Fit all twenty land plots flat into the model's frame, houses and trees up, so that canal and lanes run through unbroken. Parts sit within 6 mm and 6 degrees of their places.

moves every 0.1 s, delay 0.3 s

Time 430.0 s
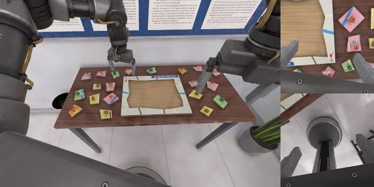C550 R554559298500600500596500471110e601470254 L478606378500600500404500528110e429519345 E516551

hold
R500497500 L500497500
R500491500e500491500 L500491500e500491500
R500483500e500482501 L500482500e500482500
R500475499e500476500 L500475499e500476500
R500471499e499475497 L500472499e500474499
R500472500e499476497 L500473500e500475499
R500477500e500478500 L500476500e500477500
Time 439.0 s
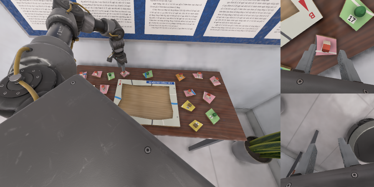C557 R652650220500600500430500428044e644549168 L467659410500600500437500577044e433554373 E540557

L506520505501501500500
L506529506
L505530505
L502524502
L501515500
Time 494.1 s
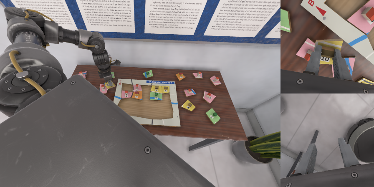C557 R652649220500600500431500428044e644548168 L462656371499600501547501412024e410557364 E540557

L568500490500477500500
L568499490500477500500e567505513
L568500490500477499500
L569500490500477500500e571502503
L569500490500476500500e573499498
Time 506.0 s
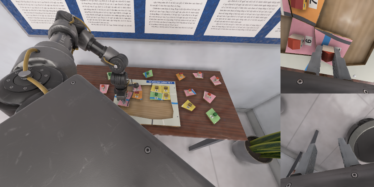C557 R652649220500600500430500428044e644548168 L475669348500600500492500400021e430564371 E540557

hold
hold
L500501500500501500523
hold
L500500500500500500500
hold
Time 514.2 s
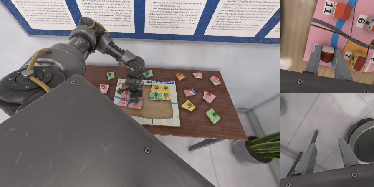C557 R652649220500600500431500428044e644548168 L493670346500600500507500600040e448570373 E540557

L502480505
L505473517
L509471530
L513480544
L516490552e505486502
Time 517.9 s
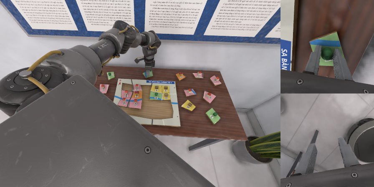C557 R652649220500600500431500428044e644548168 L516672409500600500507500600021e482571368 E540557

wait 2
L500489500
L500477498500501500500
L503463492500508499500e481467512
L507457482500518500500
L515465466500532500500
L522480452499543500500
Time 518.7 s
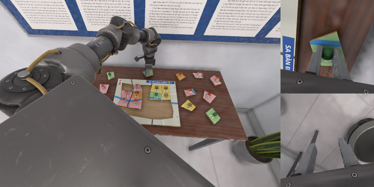C557 R652649220500600500431500428044e644548168 L517663407500600501514499599021e477565371 E540557

L525493443499549501500
L526498442500549501500e515489498
L527500441500550500500e521489496
L527500441499549500500e527489493
L526500441499549500500
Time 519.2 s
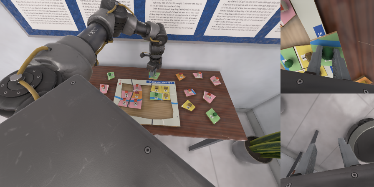C557 R652649220500600500431500428044e644548168 L528655383500600501578499562021e476554373 E540557

L527501440500549500500
L526503441500549500500
L525505444500547500500
L520515456500537500500
L514524469499525500500
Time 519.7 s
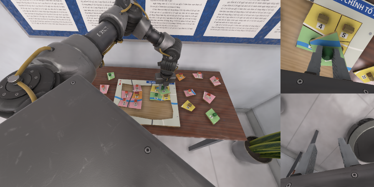C557 R652650220500600500431500428044e644549168 L540657356500600501599500489021e492551368 E540557

L506524485499513500500
L502518496
hold
L499503500
hold
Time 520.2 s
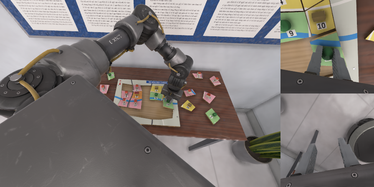C557 R651650220500600500431500428044e643549168 L546666342500600500587500451021e502557362 E540557

hold
hold
L500504500
L499509499
L499511499
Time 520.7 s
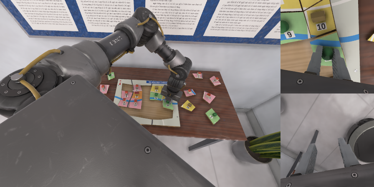C557 R652650220500600500431500428044e644549168 L546667342500600500588500452021e502558362 E540557

L500510500
L501508500
L500506500
hold
hold
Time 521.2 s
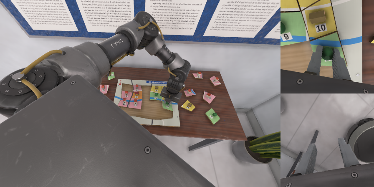C557 R652650220500600500431500428044e644549168 L546671342500600500588500452021e503561361 E540557

L500501501500500500524
hold
hold
hold
hold
hold
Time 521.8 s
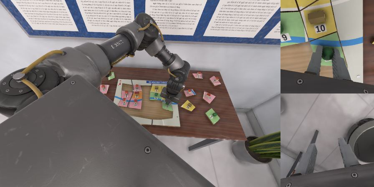C557 R652650220500600500431500428044e644549168 L546672342500600500588500452037e503562361 E540557

L499497500
L498489501500498500500
L495479503500496500500
L484471510500490500500
L470470518500484500500
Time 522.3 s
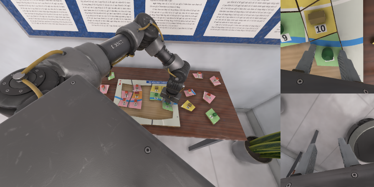C557 R652650220500600500431500428044e644549168 L545669343500600500588500453045e502561361 E540557

L456480527500479500500
L448491531500477500500
L444499533500477501500e443496518
L443500534500477501500e443496514
L445500533500478500500e440501510
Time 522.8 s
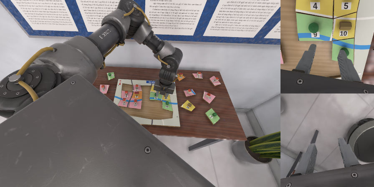C557 R652650220500600500431500428044e644549168 L530659352501600501598500478045e484554371 E540557

L445499533500478500500e435507506
L443501534500477500500e435507502
L444500534500477500500e440502498
L444500534500478500500e445498495
L445499533500478500500e451497493
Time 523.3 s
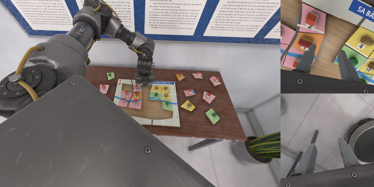C557 R652649220500600500431500428044e644548168 L500659371500600500598500522045e453554375 E540557

L445500533500477500500e454497491
L445499533500477500500
L444500534500477500500
L445500534500478500500
L445500534500478500500
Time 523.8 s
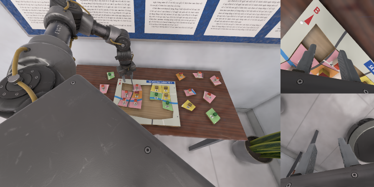C557 R652649220500600500431500428044e643548168 L475658386500600500584500554045e427552372 E540557

L446500533500478501500
L452500528500480501500e485498492
L460500524501483500500
L472499517501489500500
L482500510500493501500
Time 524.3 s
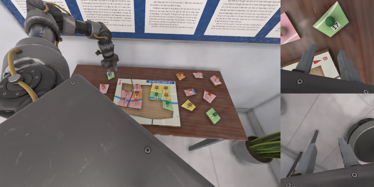C557 R652649220500600500430500428044e644548168 L446658404500600500556500583045e414553367 E540557

L492499505
hold
hold
hold
L504510499
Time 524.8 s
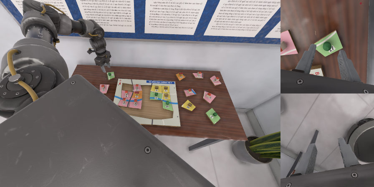C557 R652649220500600500431500428044e644548168 L440658408500600500548500588045e412553366 E540557

L507521498
L507529498
L505530498
L503524499
L501515499
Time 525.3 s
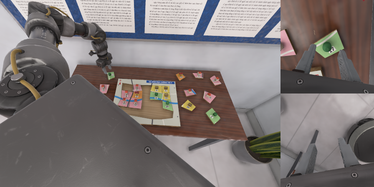C557 R652649220500600500431500428044e643548168 L442667407499600500548500588045e416556367 E540557

L500507500
hold
hold
L499499500500500499469
L499500500
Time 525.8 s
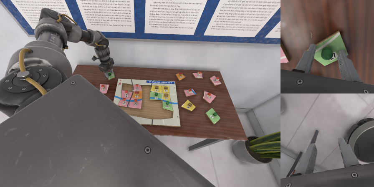C557 R652649220500600500431500428044e644548168 L443672407500600500548500588045e419561368 E540557

hold
hold
hold
hold
L500500500500500501492
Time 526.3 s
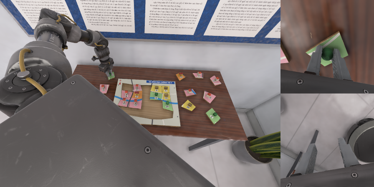C557 R652649220500600500431500428044e644548168 L442672407500600500548500588021e418561368 E540557

hold
hold
L500489499
L501476498501501500500
L506462492501508499500
L512456482500517500500
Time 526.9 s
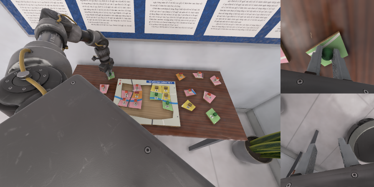C557 R652649220500600500431500428044e643548168 L442670407500600500548500588021e418560367 E540557

L522466466499528500500
L532481452499537500500
L536495445499541500500
L538499443499542500500
L537500443499542500500
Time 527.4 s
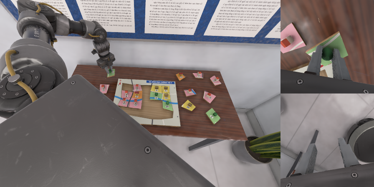C557 R652649220500600500430500428044e644548168 L452655392500600501580499560021e409552364 E540557

L538500442500542500500
L538501442500542500500e532502514
L538501442499542500500
L538500443499542500500
L537500443499542500500
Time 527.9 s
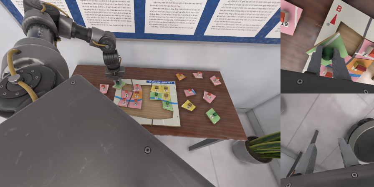C557 R652649220500600500431500428044e644548168 L468655366500600501600500499021e417553368 E540557

L537502443500542500500e569511514
L536505445500540500500e576514510
L528515456500532500500e565522502
L520524470499522500500e544526497
L509524484499511500500
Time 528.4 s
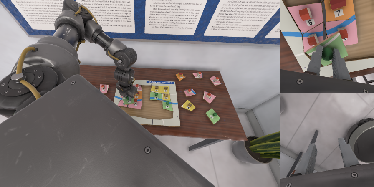C557 R652649220500600500431500428044e644548168 L487656338500600501574500433021e448557375 E540557

L502518495
L499509500
hold
hold
L500500500
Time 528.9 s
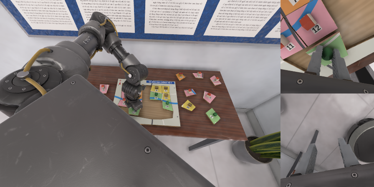C557 R652649220500600500431500428044e644548168 L492665330500600500559500419021e460567373 E540557

hold
L500503500
L501507499
L502510499500501500500
L501510500
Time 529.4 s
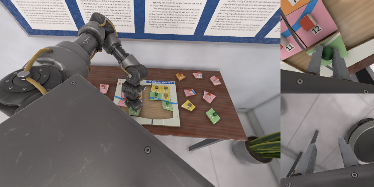C557 R652649220500600500431500428044e644548168 L492666330500600500559500420021e459567374 E540557

L500509500
L499507500
L499504500
hold
hold
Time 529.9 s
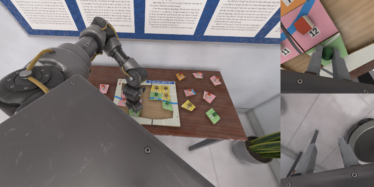C557 R652649220500600500431500428044e644548168 L492670330500600500559500419021e459571373 E540557

L499501499500500500524
hold
hold
L500501500
hold
hold
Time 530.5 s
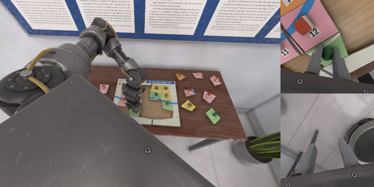C557 R652649220500600500431500428044e644548168 L492671330500600500559500419034e459571373 E540557

L499494500500499500500
L498484501500498500500
L490474508500493500500
L478469519500486500500
L464475530500481500500
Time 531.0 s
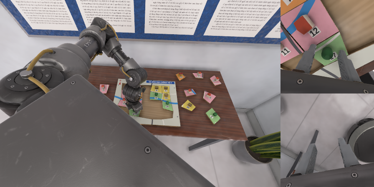C557 R652649220500600500431500428044e644548168 L492668330500600500560500420045e459569373 E540557

L455487538500478500500e424477494
L450496543500477500500e420483485
L449500544500477500500e422486479
L449500544500477500500
L449500543500478500500
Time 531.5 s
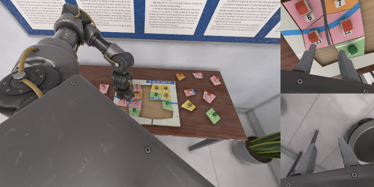C557 R652649220500600500431500428044e644548168 L472658347500600500584500446045e430557372 E540557

L449499544500477500500
L448499544501477500500
L452500541501478501500
L458500536500481501500
L469500527500486500500
